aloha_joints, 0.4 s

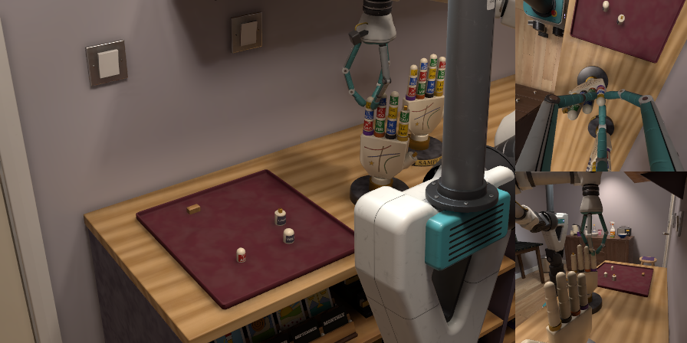R joints 140 61 -118 104 111 -96 55, 556 -383 240, 0 -1 -100, 96 -26 0, 18, tips 0 -15 198, 13 6 198, -13 11 199. Torso joints 263. Base. Camera -454 647 873, 71 -51 -49, -58 -81 -1
[2.438, 1.064, -2.053, 1.820, 1.939, -1.679, 0.957, 0.10, 0.000, -0.015, 0.198, 0.013, 0.006, 0.198, -0.013, 0.011, 0.199, 0.263, 0.000, 0.000, 0.000]

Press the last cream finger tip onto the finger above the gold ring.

[2.455, 1.050, -2.036, 1.800, 1.959, -1.708, 0.955, 0.14, 0.000, -0.019, 0.199, 0.016, 0.009, 0.199, -0.017, 0.010, 0.200, 0.264, 0.000, 0.000, 0.000]
